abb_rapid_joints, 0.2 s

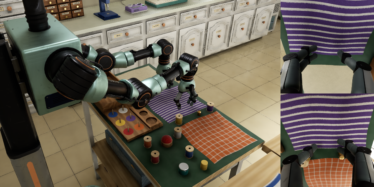R joints 47 -15 51 -11 -99 11, 631 -96 48, 0 0 -100, 100 -2 0, 50, tips 0 -34 145, 12 33 146, -12 33 146. L joints 50 -15 46 -9 -97 9, 640 97 46, -1 0 -100, -100 2 1, 50, tips 0 35 146, 12 -33 147, -12 -33 147. Torso joints 724. Base. Camera -103 -879 827, 43 71 -56, 85 -53 -2
T_ROB_R: MoveAbsJ [46.8,-15.2,51.4,-10.5,-98.8,10.9], vmax, fine, tool0;
T_ROB_R: g_MoveTo 49.8;
T_ROB_R: Set_thumb [0.0,-34.3,145.3];
T_ROB_R: Set_index [11.5,32.6,146.4];
T_ROB_R: Set_middle [-11.5,32.6,146.4];
T_ROB_L: MoveAbsJ [49.6,-14.5,46.3,-9.4,-96.8,8.7], vmax, fine, tool0;
T_ROB_L: g_MoveTo 50.5;
T_ROB_L: Set_thumb [0.0,34.6,145.9];
T_ROB_L: Set_index [11.5,-33.0,146.6];
T_ROB_L: Set_middle [-11.5,-33.0,146.6];
Set_torso [724.3];
Set_base [0.0,0.0,0.0];

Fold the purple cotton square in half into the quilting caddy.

T_ROB_R: MoveAbsJ [46.8,-15.1,50.7,-10.5,-98.0,10.9], vmax, fine, tool0;
T_ROB_R: g_MoveTo 50.1;
T_ROB_R: Set_index [11.5,32.9,146.4];
T_ROB_R: Set_middle [-11.5,33.0,146.4];
T_ROB_L: MoveAbsJ [49.7,-14.5,45.3,-9.3,-95.9,8.8], vmax, fine, tool0;
T_ROB_L: g_MoveTo 50.3;
T_ROB_L: Set_thumb [0.0,34.4,145.9];
T_ROB_L: Set_index [11.5,-32.8,147.0];
T_ROB_L: Set_middle [-11.5,-32.8,147.0];
Set_base [-0.1,0.0,0.0];
